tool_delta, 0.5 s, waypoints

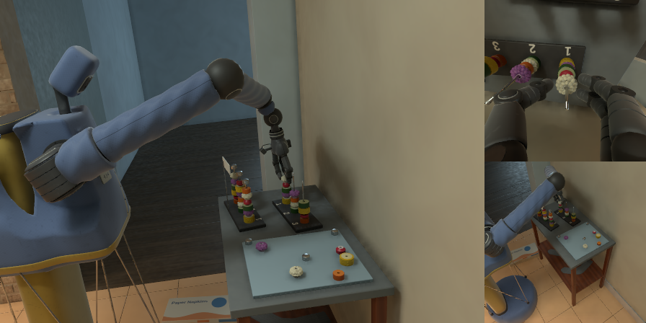R 130 597 1596, 14 99 2, -24 1 97, 43, tips 0 -33 177, 15 32 178, -15 32 178. Base. Camera 736, -3 31 95, 100 9 0

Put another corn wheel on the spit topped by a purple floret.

R500500474500500500503t500498500i500502500m500502500
